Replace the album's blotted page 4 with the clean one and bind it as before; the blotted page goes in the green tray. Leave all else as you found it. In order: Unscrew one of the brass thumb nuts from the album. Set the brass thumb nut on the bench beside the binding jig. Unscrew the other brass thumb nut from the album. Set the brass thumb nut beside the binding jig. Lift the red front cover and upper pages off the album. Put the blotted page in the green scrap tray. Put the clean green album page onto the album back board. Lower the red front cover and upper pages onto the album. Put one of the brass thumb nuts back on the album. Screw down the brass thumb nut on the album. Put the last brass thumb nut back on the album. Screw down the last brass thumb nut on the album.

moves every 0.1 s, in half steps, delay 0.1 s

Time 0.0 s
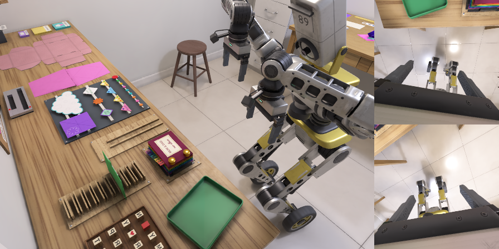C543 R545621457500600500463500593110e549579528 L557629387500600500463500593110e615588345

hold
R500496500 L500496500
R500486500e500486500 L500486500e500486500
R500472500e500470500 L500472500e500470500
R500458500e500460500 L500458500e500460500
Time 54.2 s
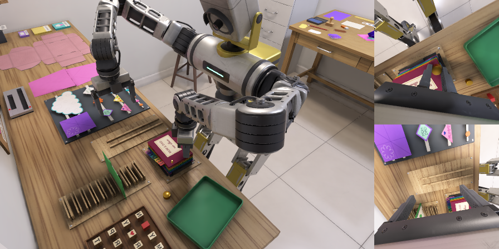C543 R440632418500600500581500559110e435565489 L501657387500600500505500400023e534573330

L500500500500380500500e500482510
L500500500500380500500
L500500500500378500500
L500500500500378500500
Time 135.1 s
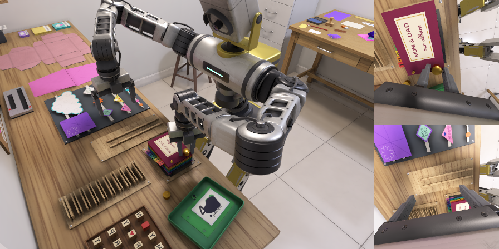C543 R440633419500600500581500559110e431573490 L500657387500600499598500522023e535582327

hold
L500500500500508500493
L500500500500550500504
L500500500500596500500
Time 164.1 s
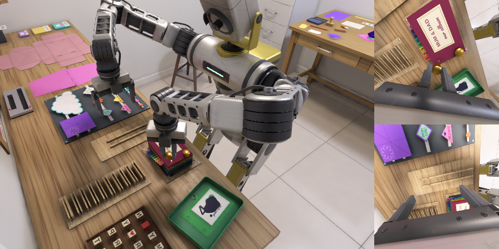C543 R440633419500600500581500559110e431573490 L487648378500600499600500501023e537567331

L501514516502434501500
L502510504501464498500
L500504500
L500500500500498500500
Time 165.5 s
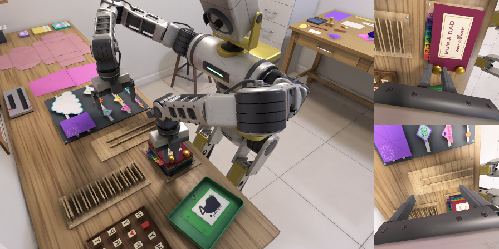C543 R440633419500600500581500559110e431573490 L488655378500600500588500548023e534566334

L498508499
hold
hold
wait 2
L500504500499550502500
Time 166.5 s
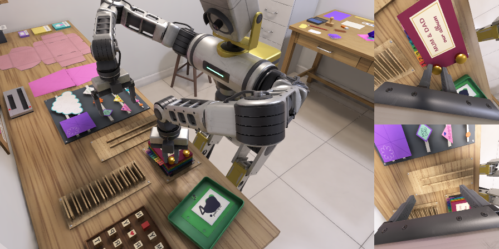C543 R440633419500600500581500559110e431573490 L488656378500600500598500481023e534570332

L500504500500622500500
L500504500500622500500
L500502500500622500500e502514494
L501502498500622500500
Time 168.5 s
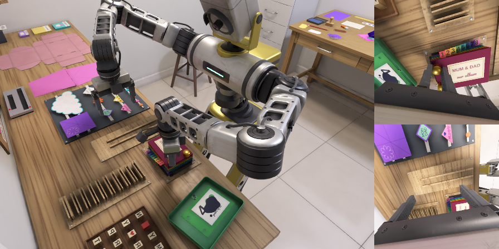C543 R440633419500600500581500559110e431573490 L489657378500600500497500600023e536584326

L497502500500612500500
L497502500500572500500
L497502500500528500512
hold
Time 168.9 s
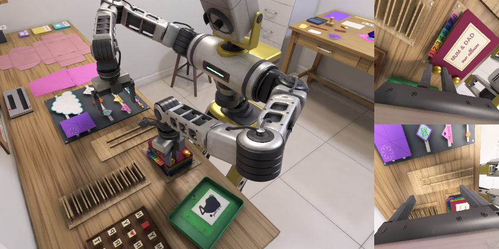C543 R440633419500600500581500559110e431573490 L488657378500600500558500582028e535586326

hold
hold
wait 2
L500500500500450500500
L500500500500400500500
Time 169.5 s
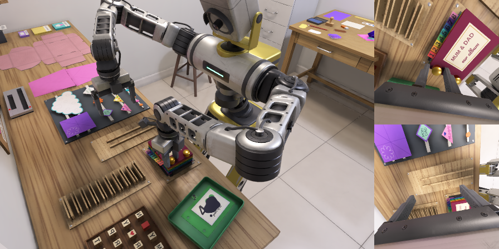C543 R440633419500600500581500559110e431573490 L488657378500600500558500581035e535586326

L500500500500382500500e502486501
L500500500500382500500
L500498500500380500500
L500500500500380500500
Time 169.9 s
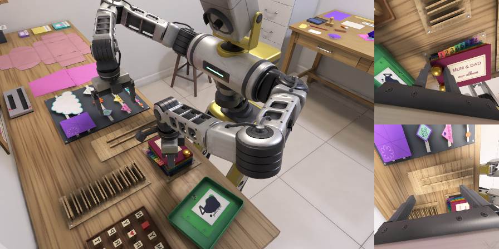C543 R440633419500600500581500559110e431573490 L488657378500600500482500598035e535584326

L500500500500380500500e500488503
L500500500500380500500
L500498500500382500500
L500500500500382500500
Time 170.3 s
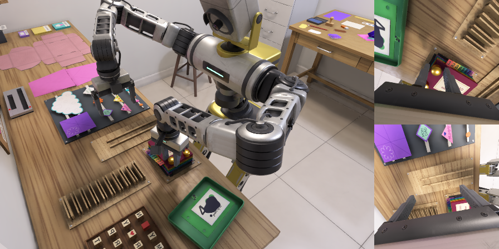C543 R440633419500600500581500559110e431573490 L488657378500600500412500548035e535582327

L500500500500380500500e499486504
L500500500500380500500
L500500500500380500500
L500500500500380500500
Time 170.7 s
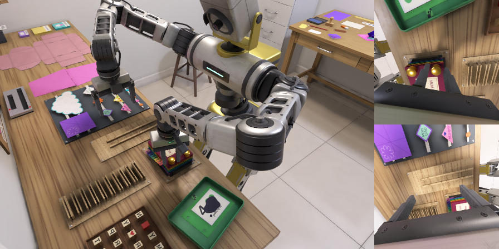C543 R440633419500600500581500559110e431573490 L488657378500600500407500462035e535580327

L500500500500380500500e498484506
L500500500500382500500
L500500500500382500500
L500500500500380500500
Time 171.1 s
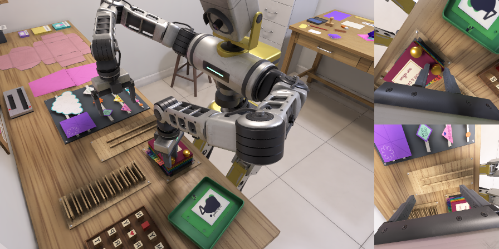C543 R440633419500600500581500559110e431573490 L488657378500600500471500404035e535577328

L500498500500380500500e498480509
L500498500500382500500
L500500500500382500500
L500500500500380500500
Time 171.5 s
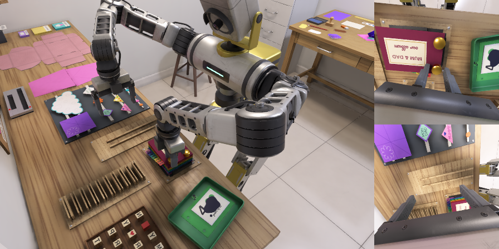C543 R440633419500600500581500559110e431573490 L488656378500600500555500417035e535574330

L500500500500380500500e497476513
L500500500500380500500
L500500500500380500500
L500500500500388500500
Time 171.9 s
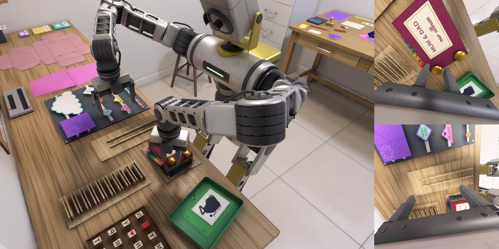C543 R440633419500600500581500559110e431573490 L488657378500600500600500491035e534569332

L500500500500430500500
L500500500500476500482
L500500500
L500500500500500500500
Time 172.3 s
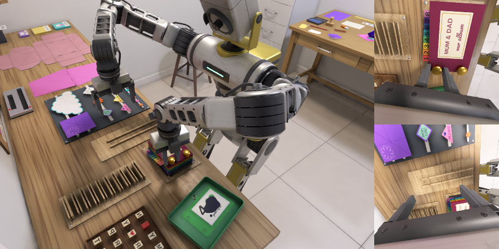C543 R440633419500600500581500559110e431573490 L488657378500600500590500543030e534567334

hold
L498500499501508498493
L498500499501550498504
L500500500500594500500
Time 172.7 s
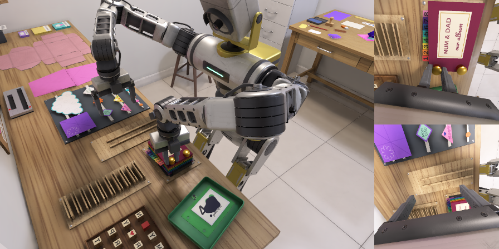C543 R440633419500600500581500559110e431573490 L488657378500600500593500537023e534567333

L500500500499616502500
L500500500500620500500e502516491
L498500499500620500500
L500500500500620500500
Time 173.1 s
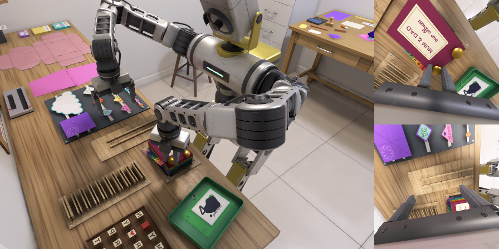C543 R440633419500600500581500559110e431573490 L488657378500600500589500455023e534571331

L500500500500622500500
L498500499500622500500e501510496
L498500499500620500500
L498500499499620502500
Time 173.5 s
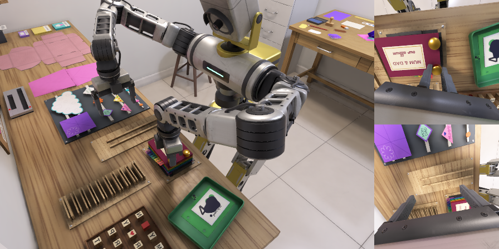C543 R440633419500600500581500559110e431573490 L488657378500600501520501402023e535575329

L498500499499620502500
L498500499499622502500
L498500499499622502500
L498500499499620502500e498510499
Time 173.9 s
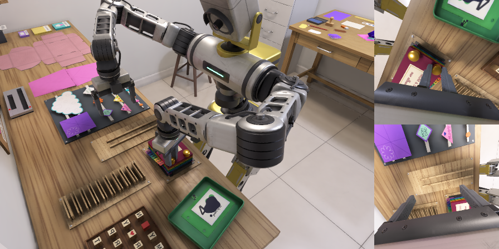C543 R440633419500600500581500559110e431573490 L488657378500600500436500423023e535579328

L498500499500620500500
L498500499500620500500
L498500499499620502500e502504497
L498500499499622502500
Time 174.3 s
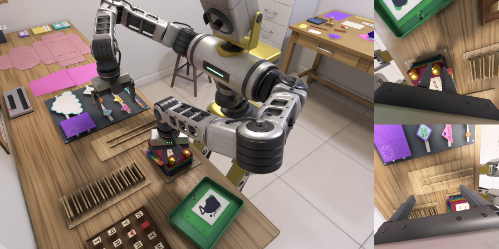C543 R440633419500600500581500559110e431573490 L488657378500600500400500502023e535581327

L498500499500622500500
L498500499500620500500
L498500499500620500500e502504497
L498500499499620502500
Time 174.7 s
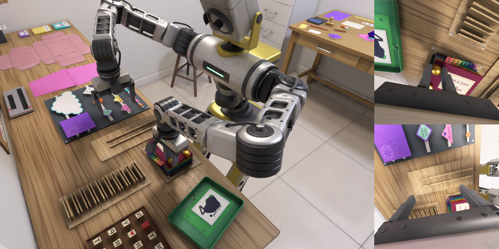C543 R440633419500600500581500559110e431573490 L488657378500600500431500572023e535584326

L498500499499620502500
L498500499500622500500
L498500499500622500500e497508500
L498500499500612500500
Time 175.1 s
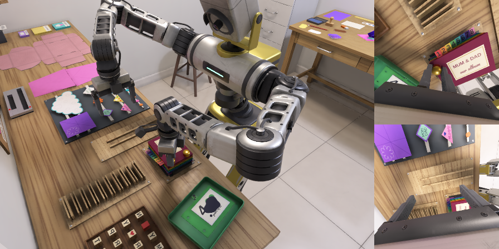C543 R440633419500600500581500559110e431573490 L488657378500600500513500599023e535585326

L500500500499570502500
L500500500499526502512
hold
hold
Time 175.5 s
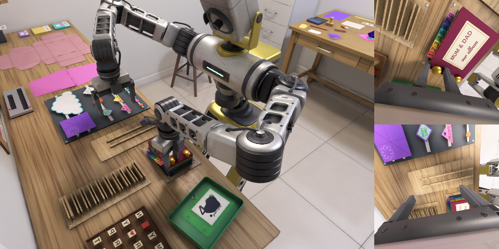C543 R440633419500600500581500559110e431573490 L488657378500600500562500578035e536586325

hold
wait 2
L500500500500450500500
L500500500500402500500e498492503
L500500500500382500500
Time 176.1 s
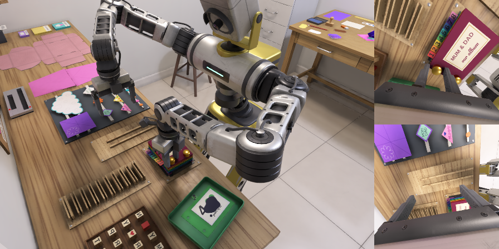C543 R440633419500600500581500559110e431573490 L488657378500600500551500586035e535586325

L500500500502380501500e499490504
L500500500502380501500
L500500500501380498500
L500500500501380498500e496492505
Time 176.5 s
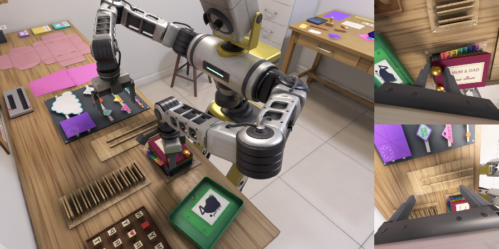C543 R440633419500600500581500559110e431573490 L488657378500600500476500597035e535584326

L500500500500380500500
L500500500500380500500
L500500500500380500500e499486504
L500500500500378500500
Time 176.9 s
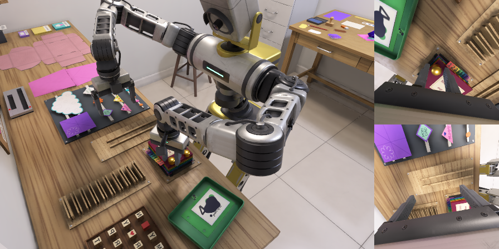C543 R440633419500600500581500559110e431573490 L488657378500600500405500532035e535583326

L500500500500378500500
L500500500500380500500
L500500500500380500500e498484506
L500500500500380500500
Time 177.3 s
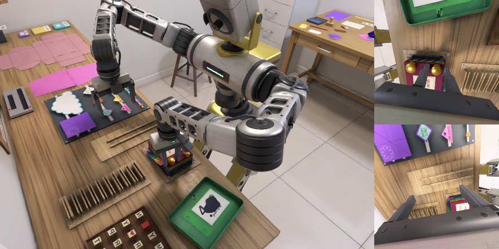C543 R440633419500600500581500559110e431573490 L488657378500600500416500446035e535580327

L500500500500380500500
L500500500500380500500
L500500500500380500500e498480509
L500500500500380500500
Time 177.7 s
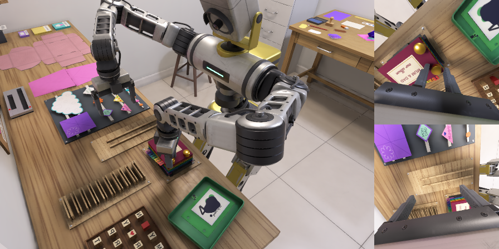C543 R440633419500600500581500559110e431573490 L488657378500600500479500402035e535577328

L500500500500380500500
L500500500500380500500
L500500500500380500500
L500500500500380500500
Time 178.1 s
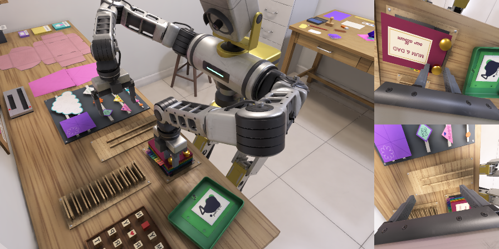C543 R440633419500600500581500559110e431573490 L488657378500600500571500430035e535574330

L500500500500380500500e495478514
L500500500500380500500
L500500500500388500500
L500500500500428500500
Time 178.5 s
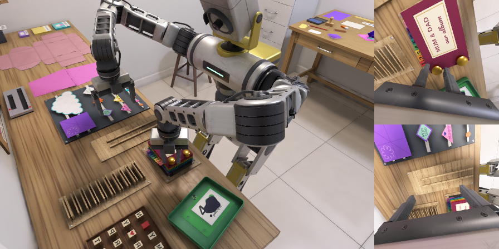C543 R440633419500600500581500559110e431573490 L488657378500600500599500511035e534569332

L500500500500474500482
L500500500501496498500
hold
hold
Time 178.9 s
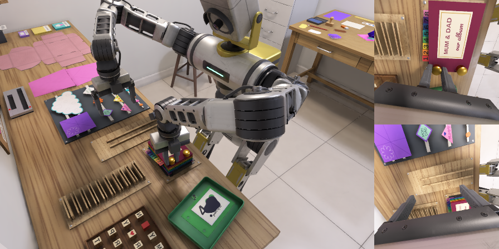C543 R440633419500600500581500559110e431573490 L488657378500600500591500542023e534568333

L500500500500508500493
L500500500500550500504
L500500500500596500500
L500500500500616500500e502516491
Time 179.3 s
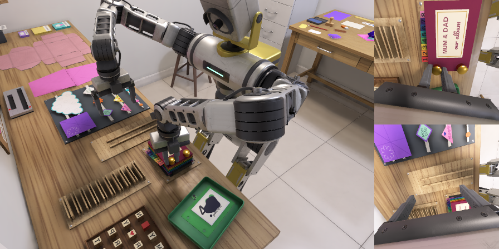C543 R440633419500600500581500559110e431573490 L488657378500600500596500528023e534569332

L500500500500620500500
L500500500500620500500
L500500500500620500500
L500500500500620500500e501512496
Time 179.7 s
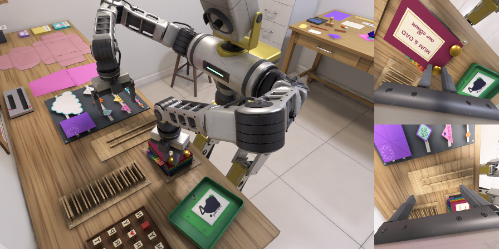C543 R440633419500600500581500559110e431573490 L488657378500600500583500444023e534573330

L500500500500622500500
L500500500500622500500
L498500499500620500500
L498500499499620502500
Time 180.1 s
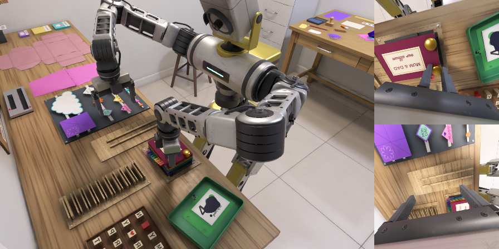C543 R440633419500600500581500559110e431573490 L488657378500600500508500400023e535577329

L498500499499620502500e500508497
L498500499500620500500
L498500499500622500500
L498500499499622502500
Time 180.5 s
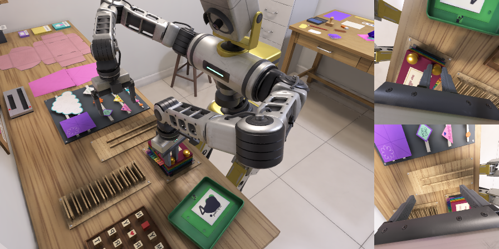C543 R440633419500600500581500559110e431573490 L488657378500600500427500431023e535579327

L498500499499620502500e501506498
L498500499500620500500
L498500499500620500500
L498500499500620500500
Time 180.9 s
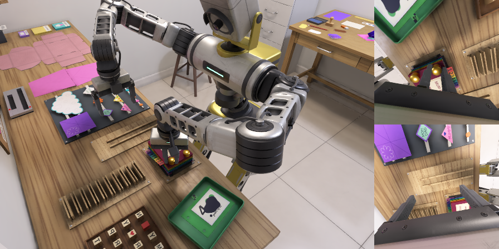C543 R440633419500600500581500559110e431573490 L488657378500600500401500514023e535582327

L498500499500622500500e502504497
L498500499500622500500
L498500499499620502500
L498500499499620502500
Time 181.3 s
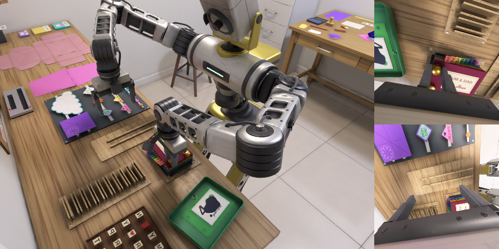C543 R440633419500600500581500559110e431573490 L488657378501600500450500586023e535584326

L498500499500620500500e497506500
L498500499500620500500
L498500499500614500500
L498500499500572500500
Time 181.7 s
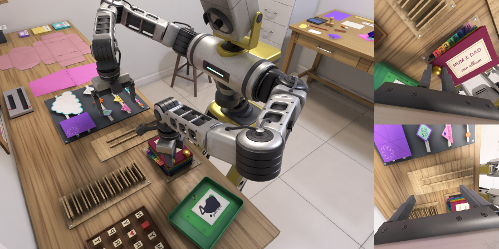C543 R440633419500600500581500559110e431573490 L488657378500600500525500597023e535586326

L498500499500526500512
hold
hold
hold
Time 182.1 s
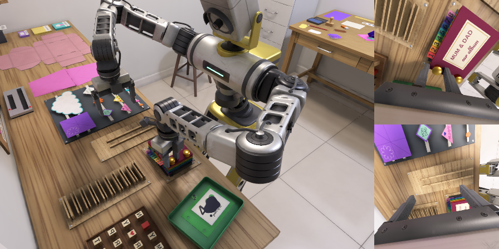C543 R440633419500600500581500559110e431573490 L488657378500600500564500577035e535587325

hold
hold
L502500501500450500500e502490501
L502500501500400500500
L499500502500382500500
